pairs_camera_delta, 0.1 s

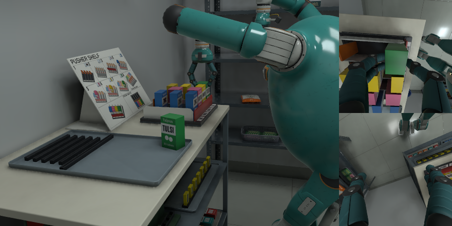R 405 -287 1546, 4 96 27, -64 24 -73, 126, tips 0 -75 146, 12 74 147, -12 74 147. L 139 -126 1493, 4 97 25, 94 5 -33, 40, tips 0 29 145, 12 -27 147, -12 -28 146. Base. Camera 400, -4 -96 -27

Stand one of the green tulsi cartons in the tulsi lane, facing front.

R: position x=+0 y=+0 z=+0 | L: position x=+0 y=+2 z=+0 rotation rx=-0.1 ry=+0.0 rz=+0.0 grip=-9 thumb thumb_x=+0 thumb_y=-3 thumb_z=+0 index index_x=+0 index_y=+2 index_z=+0 middle middle_x=+0 middle_y=+2 middle_z=+0 | base forward=+0 left=+0 turn_left=+0.0
